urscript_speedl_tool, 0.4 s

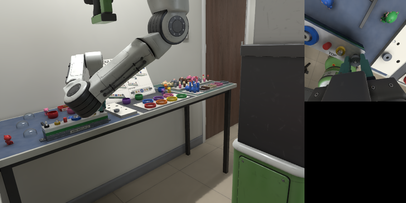R -265 296 990, 0 100 0, 19 0 98, 27. Base. Camera 1171, -2 27 96, 100 7 0

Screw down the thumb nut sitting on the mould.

speedl(in_tool([0.000, 0.001, 0.001, 0.00, 0.00, 0.75]), a=5)
rq_move(255)
set_base([0.000, 0.000, 0.000])
